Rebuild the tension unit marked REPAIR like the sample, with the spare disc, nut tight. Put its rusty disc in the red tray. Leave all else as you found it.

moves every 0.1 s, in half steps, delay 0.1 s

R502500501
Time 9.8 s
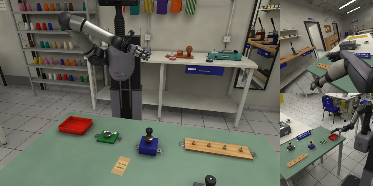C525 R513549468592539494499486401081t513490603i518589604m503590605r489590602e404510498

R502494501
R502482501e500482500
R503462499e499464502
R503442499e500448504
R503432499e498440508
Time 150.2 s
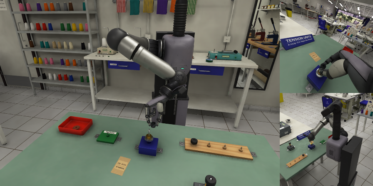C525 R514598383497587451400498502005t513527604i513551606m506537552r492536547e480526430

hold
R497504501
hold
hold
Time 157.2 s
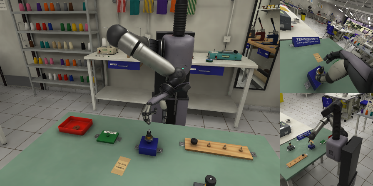C525 R519596384502590456403491477047t513509605i520569605m505569605r492534555e481523431

R548506505512450511500t500501500i500499500m500499500
R548506505512450511500t500506500i500497500m500498500r500500499
R548508505511450513500t500501500i500499500r500500501
R549508503511448513500t500505499i500496499m500496499r500500499
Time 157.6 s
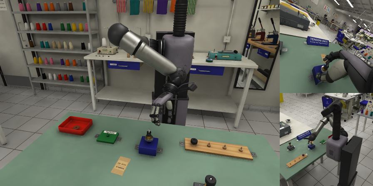C525 R526597384507593463413487452040t513513605i520566605m505566605r492534555e482522431

R549510503511448513500t500499500i500499500m500499500r500500501
R547510502512448511500
R547512502512450511500
R549514503514450512500i500501500m500501500
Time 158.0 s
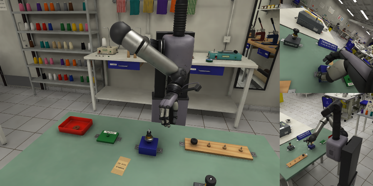C525 R533598385510595471431485429035t513515604i520563605m505563605r492534555e484520430

R549514503513450514500e510500494
R549516503511450513500
R549516503512450511500
R548520505512448511500
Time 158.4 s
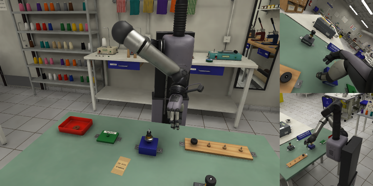C525 R541601385510597480453487413037t513515605i520564605m505564605r492534556e486520429

R549520503512448511500
R549524503512448511500
R549526503511450513500
R549530503511450513500
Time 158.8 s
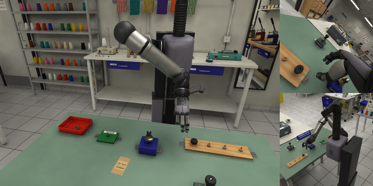C525 R548604386508599489479490403037t513514605i520564605m505564605r492534556e489520428

R549536503511450513500
R546546504512452511500
R542558503510458510500
R533564503508468507500e526540476
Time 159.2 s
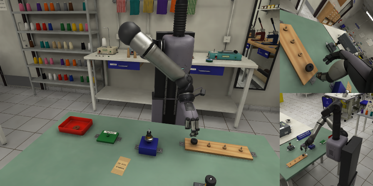C525 R555609387503600496506496400037t513514605i520564605m505564605r492534556e494521426

R521560503504480505500
R511550502502490501500
R503536502
R502522501
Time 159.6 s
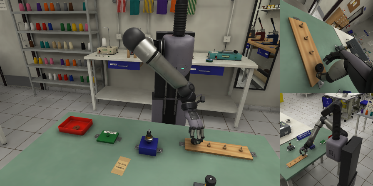C525 R559619387500600500520500402037t513514605i520564605m505564605r492534556e497526422

R502510501
hold
hold
hold
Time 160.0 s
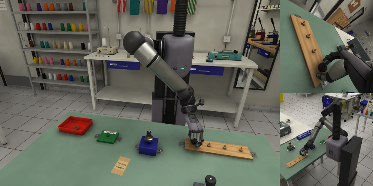C525 R559622387500600500521500402037t513514605i520564605m505564605r492534556e498528421

Rt500504500i500496500m500496500
Rt500505500i500495500m500495500
Rt500505500i500495500m500495500
Rt500505500i500495500m500495500
Rt500504500i500495500m500495500
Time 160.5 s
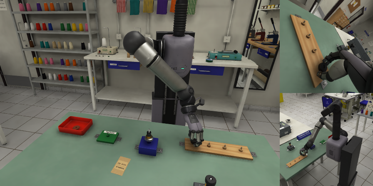C525 R559622387500600500521500402029t513519605i520560605m505560605r492534556e498529421

Rt500504500i500495500m500495500
Rt500502500i500497500m500495500
Ri500499500m501500500
Rt500506498i499498499m500499499r500500499
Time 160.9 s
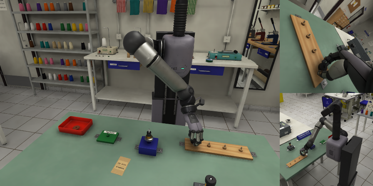C525 R559622387500600500521500402022t513521605i520556606m505555606r492534556e498529421

Rt501511497i499496499m500497498r500500497
Rt501513497i499494499m500495498
Rt501511497i499494498
Ri499493498m500494498r500500498
